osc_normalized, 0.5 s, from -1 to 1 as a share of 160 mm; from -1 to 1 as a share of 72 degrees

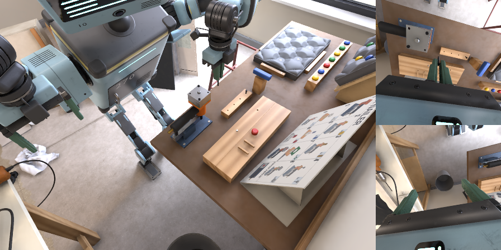R 340 -344 362, 0 0 -100, 0 100 0, 110. L 426 146 232, -1 0 -100, 0 100 0, 7. Base. Camera 787 -312 768, -45 37 -82, 71 69 -8

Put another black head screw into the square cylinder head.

[0.000, 0.000, 0.000, 0.000, 0.000, 0.000, -1.00, -0.059, -0.234, 0.044, 0.000, 0.000, 0.000, 1.00, 0.000, 0.000, 0.000]
